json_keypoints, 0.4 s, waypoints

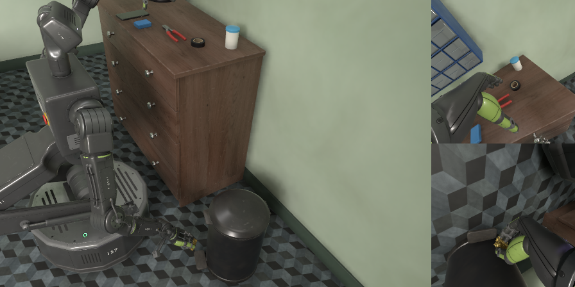R 309 -381 113, 70 -51 -50, -4 67 -74, 17, tips 14 29 124, 21 62 125, 5 60 125, -12 58 121, -28 58 109. L 436 106 1013, 13 -14 -98, -99 4 -14, 96, tips 15 12 123, 21 -106 124, 4 -106 125, -13 -107 122, -28 -104 102. Camera -146 -1109 1465, 45 61 -65, 83 -55 6
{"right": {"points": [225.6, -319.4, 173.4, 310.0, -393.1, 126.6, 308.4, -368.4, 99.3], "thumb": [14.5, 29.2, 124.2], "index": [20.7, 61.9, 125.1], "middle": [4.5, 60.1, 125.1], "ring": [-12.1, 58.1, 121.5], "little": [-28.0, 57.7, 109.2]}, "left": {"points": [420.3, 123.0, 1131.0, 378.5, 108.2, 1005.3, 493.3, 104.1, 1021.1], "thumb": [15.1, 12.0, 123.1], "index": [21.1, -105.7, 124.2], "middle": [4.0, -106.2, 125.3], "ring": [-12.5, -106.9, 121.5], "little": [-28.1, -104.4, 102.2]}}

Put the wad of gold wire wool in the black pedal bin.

{"right": {"points": [225.5, -319.7, 168.0, 309.7, -388.3, 115.8, 308.8, -373.6, 99.7], "thumb": [15.5, 50.2, 117.2], "index": [20.2, 50.7, 121.7], "middle": [4.4, 54.5, 122.9], "ring": [-11.8, 55.2, 120.3], "little": [-28.0, 57.7, 109.3]}, "left": {"points": [419.4, 122.4, 1126.1, 377.5, 107.6, 1000.4, 492.3, 103.5, 1016.1]}}
